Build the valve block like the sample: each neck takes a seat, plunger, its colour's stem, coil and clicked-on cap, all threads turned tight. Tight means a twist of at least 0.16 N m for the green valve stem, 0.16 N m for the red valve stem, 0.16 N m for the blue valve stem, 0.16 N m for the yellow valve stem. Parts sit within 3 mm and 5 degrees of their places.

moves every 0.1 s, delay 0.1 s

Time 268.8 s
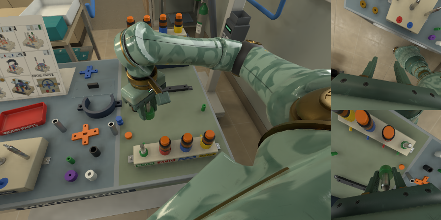C552 R487598319501600500442501418036e553563340 L375572236500600499595500532047e378534167 E461552

R494499459499444500500e475501500
R494502461500443501500e475502498
R495504466499444501500e478504497
R497507478499444500500e486508495
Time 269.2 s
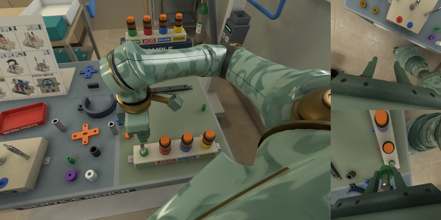C552 R484598302500600501523501403036e543564340 L376572236500600499595500532047e378534167 E461552

R499509490500447500500e495509496
R500506498500467501500e501505498
R500502499
hold
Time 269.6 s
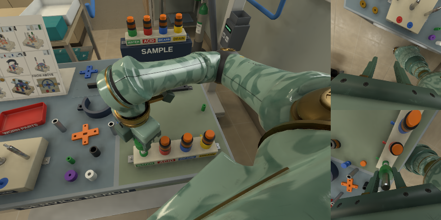C552 R483601298499600500575501434036e540567338 L376572236500600499595500532047e378534167 E461552

hold
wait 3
R500501501
R500503501
R500509500
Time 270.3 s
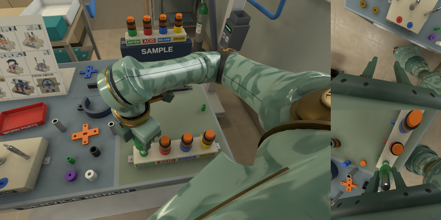C552 R483601298499600500574501433036e540567338 L376572236500600500595500532047e378534167 E461552

R501515500
R501519500
R500520500
R500518499
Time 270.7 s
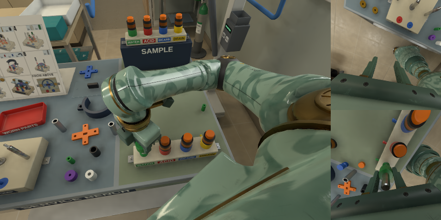C552 R483607299499600500574500433036e542573336 L376572236500600500595500532047e378534167 E461552

R500514499
R500510500
R500506500
R500503500
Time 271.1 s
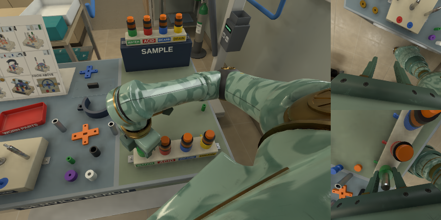C552 R483614299499600500574501433036e544578333 L376572236500600500595500532047e378534167 E461552

R500501500500499500500
hold
hold
R500501500500522500500e501498501
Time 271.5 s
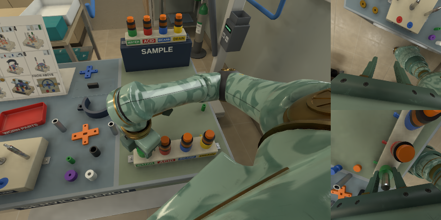C552 R483614298499600500575500434036e544579333 L375572236500600500595500532047e378534167 E461552

R500501500500544500500
R500501500500552500500
R500501500500553500500e500490506
R500501500499553500500
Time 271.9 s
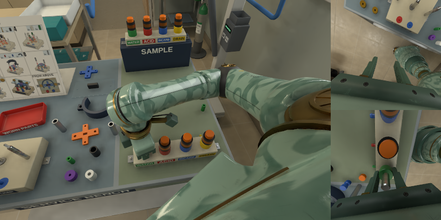C552 R483614299499600500533500406036e543576335 L375572236500600500595501532047e378534167 E461552

R500501500499554500500
R500501500499554500500e500491505
R500501500499554500500
R500501500499553500500
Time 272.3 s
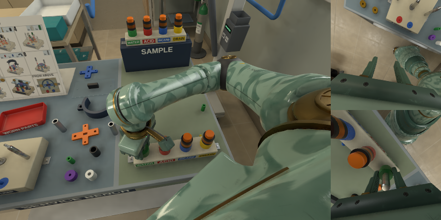C552 R483614299499600500457500410036e543571337 L375572236500600500595500532047e378534167 E461552

R500501500499554500500e500492504
R500501500499554501500
R500501500499554501500
R500500500499554501500
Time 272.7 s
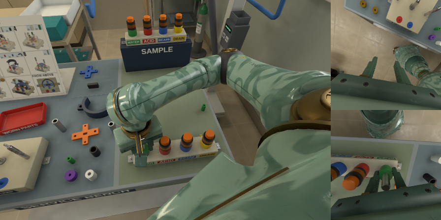C552 R483614299499600500406499466036e543567339 L376572236500600500595500532047e378534167 E461552

R500500500500554501500e500493502
R500500500500553501500
R500500500500553501500
R500500501500553501500
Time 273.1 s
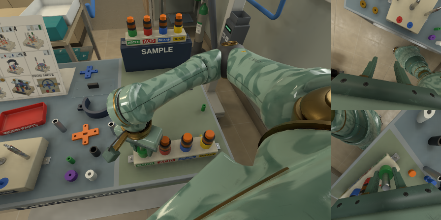C552 R483615298499600500410499544036e542563340 L375572236500600500595500532047e378534167 E461552

R500500501500553501500
R500500501500553501500e500495502
R500500501500553501500
R500500501500552501500
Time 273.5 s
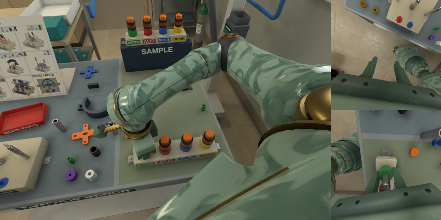C552 R483615299499600500468500595036e541559342 L375572236500600500595500532047e378534167 E461552

R500500501500553501500
R500500501500553500500
R500500501500553500500e499494501
R500500501500553501500
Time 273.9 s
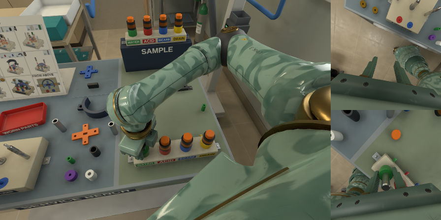C552 R483614298499600500544500590036e540555343 L376572236500600500595500532047e378534167 E461552

R500500501500550500510
R500500501500532500500
R500500500500511501500
R501500500500482501500
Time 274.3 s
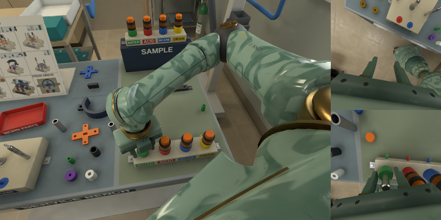C552 R483615299500600500590500544046e539552343 L375572236500600499595500532047e378534167 E461552

R501499500500457500500
R500499500500446500500e502510498
R500500499500445500500
R500500499500445500500
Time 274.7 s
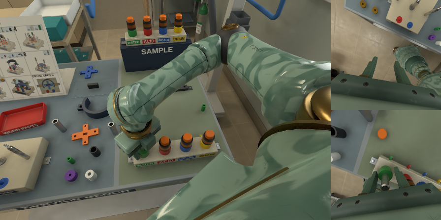C552 R483615299499600500559500581046e541555343 L375572236500600500595500532047e378534167 E461552

R500500500501445500500
R500500500501445500500e502511497
R500500499500445500500
R501500499500445500500
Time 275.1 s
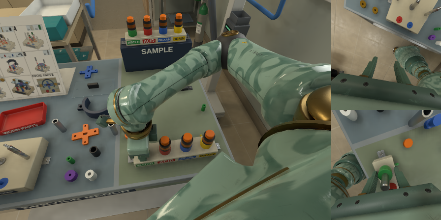C552 R483615299499600500481500598046e542558342 L375572236500600500595500532047e378534167 E461552

R501499500501445500500
R500499500501445500500e501510497
R500500500500445500500
R500500500500446500500
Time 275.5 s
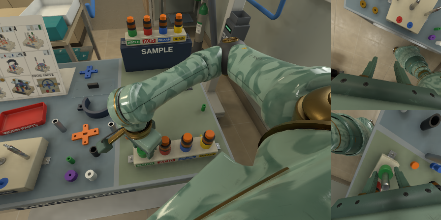C552 R483614299499600500416499554046e542562341 L375572236500600500595500532047e378534167 E461552

R501500499501445500500
R500500499501444500500e501511495
R500500499500445500500
R500500500500446500500
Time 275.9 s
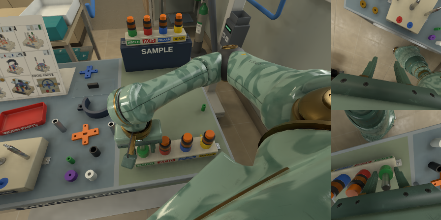C552 R483615298499600500403499475046e543566339 L375572236500600500595500532047e378534167 E461552

R501500500501446500500e502512496
R501499500501445500500
R500499500500445500500
R500500500500446500500
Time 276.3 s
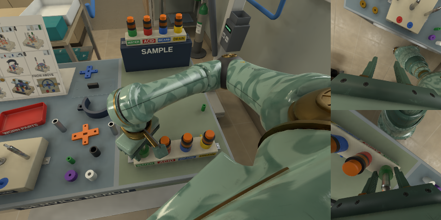C552 R483615298500600500452500412046e543571337 L375572236500600499595500532047e378534167 E461552

R501500499500446500500e502514493
R500500499500445500500
R500500500500444500500
R500500500500445500500
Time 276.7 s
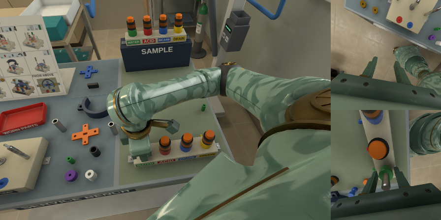C552 R483615298500600500530500405046e544576334 L375572236500600500595500532047e378534167 E461552

R500500500500450500500e501513492
R500499500500468501500
hold
hold
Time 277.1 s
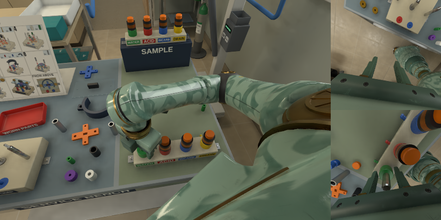C552 R483615299500600499584500445046e544581332 L375572236500600500595500532047e378534167 E461552

R500500500501500500479
hold
hold
hold
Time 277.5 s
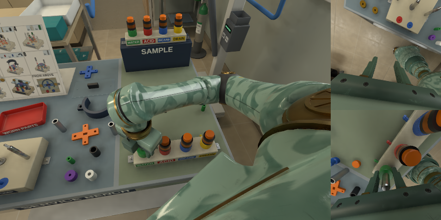C552 R483615299499600500585500447035e544581332 L375572236500600500595500532047e378534167 E461552

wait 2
R500500500500523500500
R500500500500546500500
R500500500500554500500e499488507
R500500500500554500500
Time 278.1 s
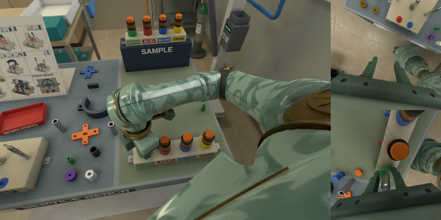C552 R483615299499600500555500416035e544578333 L375572236500600500595501532047e378534167 E461552

R500500500499554500500
R500500500499555500500e500490506
R500500500499554500500
R500500500499554500500
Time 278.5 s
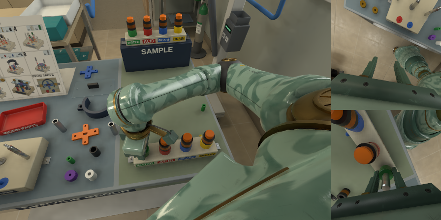C552 R483615299499600500478500402035e544573336 L375572236500600500595500532047e378534167 E461552

R500500500499555500500e500490504
R500500500499555500500
R500500500499554500500
R500500501499555500500e500492504
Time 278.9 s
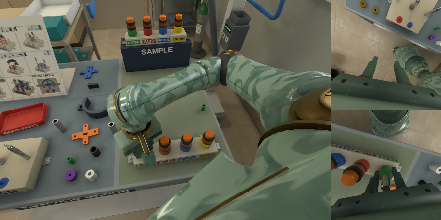C552 R483615299499600500414500449035e543568338 L375572236500600500595500532047e378534167 E461552

R500500501499555501500
R500500501500554501500
R500500501500555501500
R500500501500555501500e499493502
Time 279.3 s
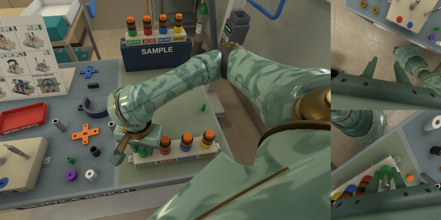C552 R483615298499600500404500527035e542564340 L375572236500600500595500532047e378534167 E461552

R500500501500554501500
R500500501500554501500
R500500501500555500500
R500500501500555500500e499493502
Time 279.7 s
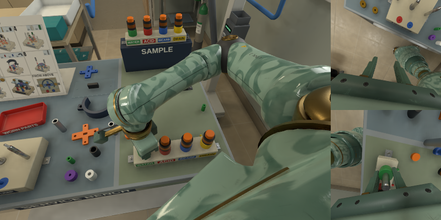C552 R483615298499600500453500588035e542560341 L375572236500600500595500532047e378534167 E461552

R500500501500554500500
R500500501500554500500
R500500501500554500500
R500500501500555500500e499494502
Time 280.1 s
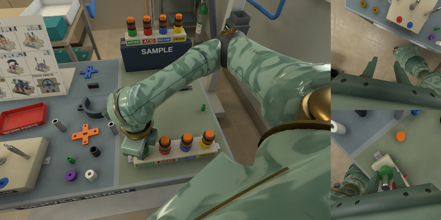C552 R483615298499600500532500595035e541557342 L375572236500600500595500532047e378534167 E461552

R500500501500555500500
R500500501500551500510
R500500501500534501500
R500500500500512501500
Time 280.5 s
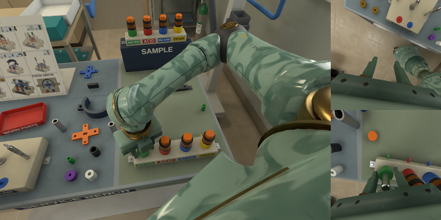C552 R483615299500600500588500547045e540553343 L375572236500600500595500532047e378534167 E461552

R501499499500482500500
R501499499500458499500e501508498
R501500500500446500500
R500500500500444500500
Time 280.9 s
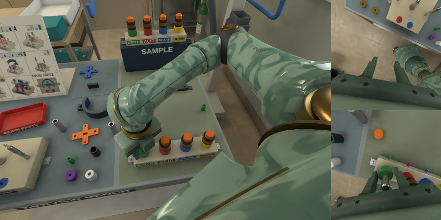C552 R483615299499600500567500574045e540554343 L375572236500600500595500532047e378534167 E461552

R500500500501445500500
R500500499501445500500
R500499499500445500500e502511497
R501499500500445500500
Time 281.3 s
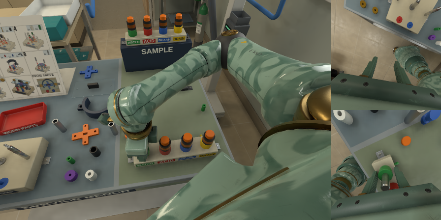C552 R483615299499600500491500600045e541557342 L375572236500600500595500532047e378534167 E461552

R501500500501445500500
R500500499501445500500
R500500499500445500500e501510496
R500500500500445500500
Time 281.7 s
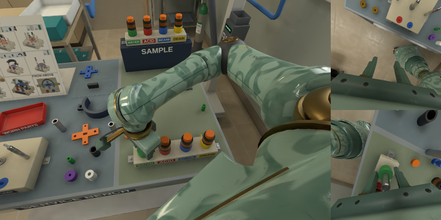C552 R483615298499600500421499562045e542561341 L375572236500600500595500532047e378534167 E461552

R500500500501445500500
R500500500501445500500e501510496
R500500500500445500500
R501499500500446500500
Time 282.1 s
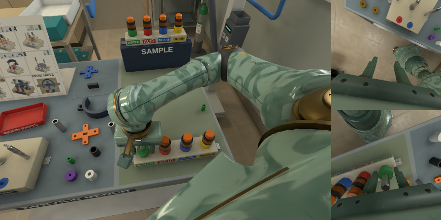C552 R483615299499600500401499485045e543566339 L375572236500600500595500532047e378534167 E461552

R501499499500445500500e501511496
R500500499501445500500
R500500500501445500500
R500500500500446500500
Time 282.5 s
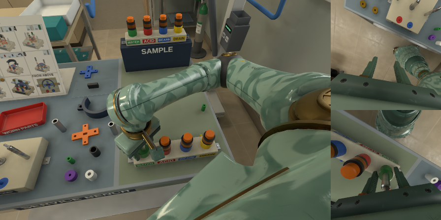C552 R483615298500600500443500418045e543570338 L376572236500600500595500532047e378534167 E461552

R501500500500445500500e502513494
R501500500500445500500
R500500499500445500500
R500499499500445501500e501512492
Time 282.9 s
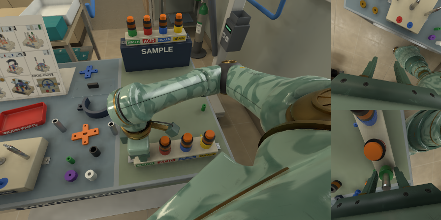C552 R483615299500600500521500402045e544574335 L376572236500600500595500532047e378534167 E461552

R500499500500445500500
R500500500500449500500
R500500500500468500500
hold
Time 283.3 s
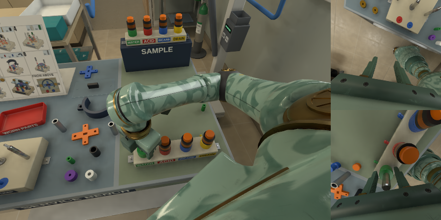C552 R483615299500600499582500443045e544579333 L375572236500600500595500532047e378534167 E461552

hold
R500500500501500500479
hold
hold
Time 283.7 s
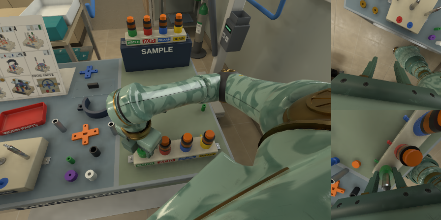C552 R483615299500600500585500447034e544579332 L375572236500600500595500532047e378534167 E461552

hold
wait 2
R500499500500523501500e501498501
R500500500500545501500
R500500500500553500500
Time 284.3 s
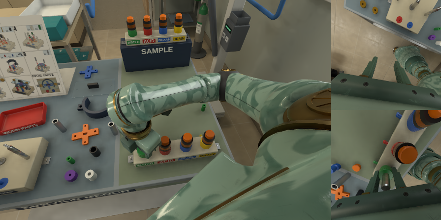C552 R483615298500600500571500430035e544579333 L375572236500600500595500532047e378534167 E461552

R500500500500555500500e500489506
R500500500500555501500
R500500500500554501500
R500500500500554500500
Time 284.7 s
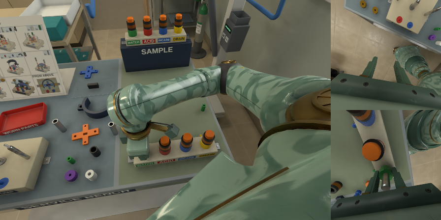C552 R483615299500600500499500400035e544574335 L375572236500600500595500532047e378534167 E461552

R500500500500554500500e500491505
R500500500500554501500
R500500500500555501500
R500500501500555501500
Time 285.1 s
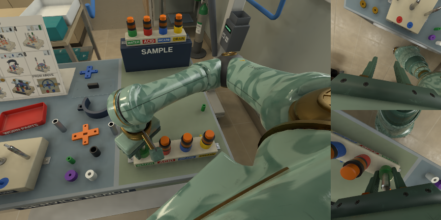C552 R483615298500600500427500432035e543570338 L375572236500600500595500532047e378534167 E461552

R500500501500554501500e500493503
R500500501500554501500
R500500501500554501500
R500500501500554501500
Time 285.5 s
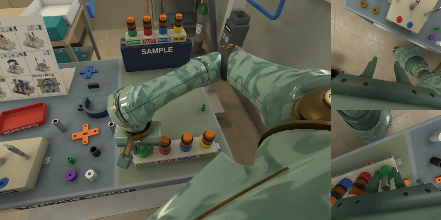C552 R483615298500600500400500506035e543565340 L375572236500600500595500532047e378534167 E461552

R500500501500554501500e500494502
R500500501500554501500
R500500501500554501500
R500500501500554501500
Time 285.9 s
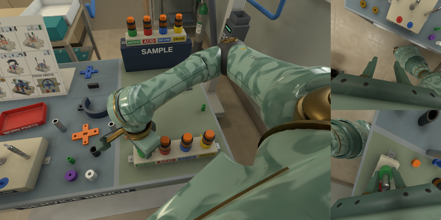C552 R483615298500600500435500576035e542561341 L375572236500600500595500532047e378534167 E461552

R500500501500554501500e500494502
R500500501500554501500
R500500501500554501500
R500500501500554501500
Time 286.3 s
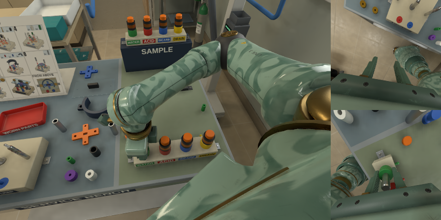C552 R483615298500600500510500600035e541558342 L375572236500600500595500532047e378534167 E461552

R500500501500554501500e499494501
R500500501500554501500
R500500501500551501511
R500500501500534501500
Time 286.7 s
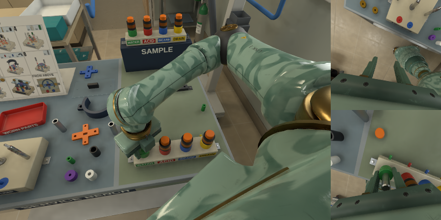C552 R483615298500600500578500562035e540554343 L375572236500600500595500532047e378534167 E461552

R500499500500512500500
R501499499500482500500
R501500499501458500500e503509499
R500500500501447500500
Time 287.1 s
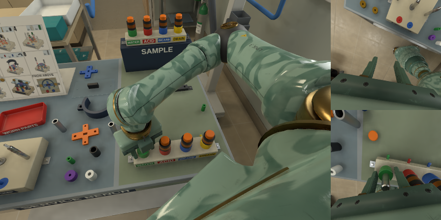C552 R483615299500600500579500561046e540553343 L375572236500600500595500532047e378534167 E461552

R500500500500445500500
R500499500500446500500
R501500499500445500500e503510497
R500500499500446500500
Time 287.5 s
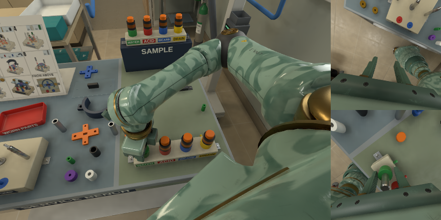C552 R483615299499600500510500599046e541557342 L375572236500600500595500532047e378534167 E461552

R500500500501445500500
R500499500501445500500
R500500499500446500500e502511497
R500500499500446500500
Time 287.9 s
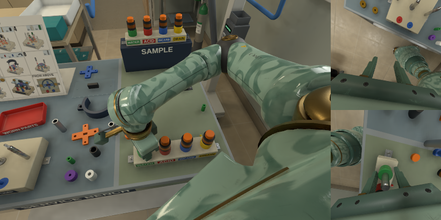C552 R483615299499600500435499576046e542560341 L375572236500600500595500532047e378534167 E461552

R501500500500445500500
R501499500501445500500
R500500500501445500500e502511496
R500500499500446500500
